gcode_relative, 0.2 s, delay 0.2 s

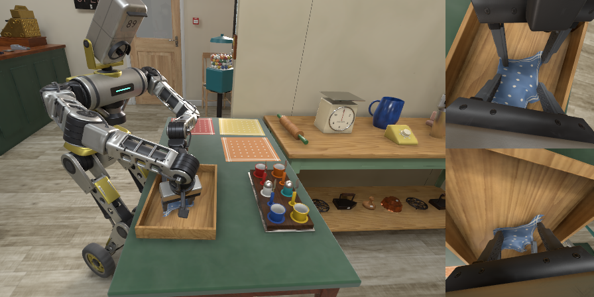R 530 -219 27, -35 27 -90, -61 -79 0, 71. L 499 -172 28, 25 -38 -89, -82 -57 1, 75. Base. Camera 907 -696 543, -38 80 -46, 89 45 4

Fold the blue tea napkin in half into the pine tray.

T1 G91 G1 X0.5 Y0.7 Z-1.7
T2 G91 G1 X-0.1 Y-0.2 Z-1.9
